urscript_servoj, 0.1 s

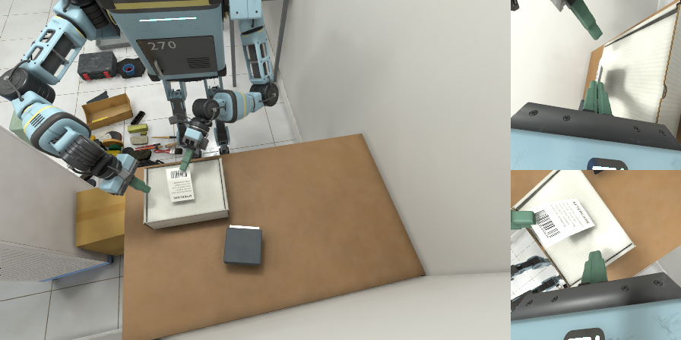R joints 96 34 -77 80 90 -71 -25, 600 -134 168, 16 40 -90, 93 -37 0, 0. L joints 46 14 -48 114 -1 -58 -47, 540 -13 170, 83 -44 -34, -38 0 -92, 0. Torso joints 473. Base. Camera 918 138 901, -42 10 -90, 15 99 4
servoj([1.6678, 0.5880, -1.3482, 1.3908, 1.5660, -1.2308, -0.4386]) # right
rq_move(255) # right
servoj([0.7974, 0.2512, -0.8303, 1.9814, -0.0162, -1.0051, -0.8142]) # left
rq_move(255) # left
set_torso([0.473])
set_base([0.000, 0.000, 0.0000])

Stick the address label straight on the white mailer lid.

servoj([1.6662, 0.4561, -1.3639, 1.1880, 1.6044, -1.2040, -0.5852]) # right
servoj([0.7701, 0.2561, -0.8368, 1.9601, -0.0414, -0.9610, -0.8061]) # left
set_base([0.000, 0.000, -0.0001])
